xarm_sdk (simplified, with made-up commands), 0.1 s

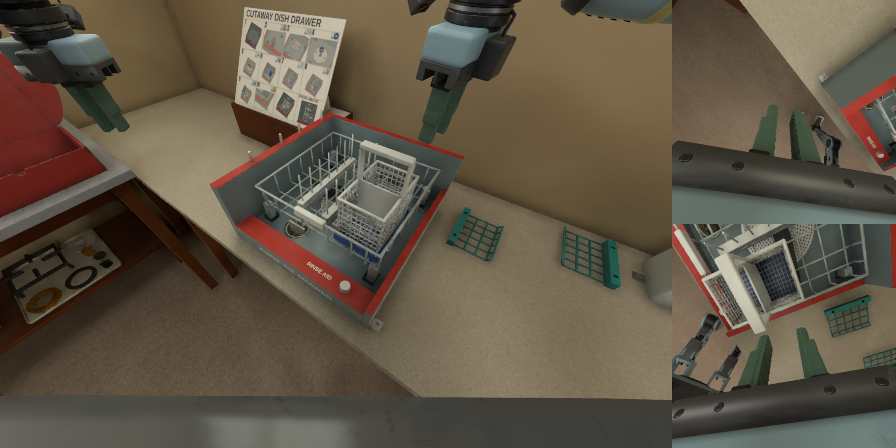R 527 -146 337, 3 1 -100, 71 -70 2, 30. L 597 405 310, -1 0 -100, 3 -100 0, 16. Base. Camera 200 1 501, 65 0 -76, 0 -100 0
right.set_servo_cartesian([527.3, -145.7, 336.9, 179.1, -1.5, 45.6])
right.set_gripper_position(234)
left.set_servo_cartesian([597.0, 404.6, 310.2, 180.0, 0.4, 1.5])
left.set_gripper_position(124)
base.move(0.0, 0.0, 0.0)

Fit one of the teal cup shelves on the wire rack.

right.set_servo_cartesian([523.4, -206.8, 329.8, 179.5, -1.1, 36.3])
right.set_gripper_position(247)
left.set_servo_cartesian([597.1, 404.3, 310.0, 180.1, 0.5, 1.5])
base.move(0.0, -0.1, 0.0)
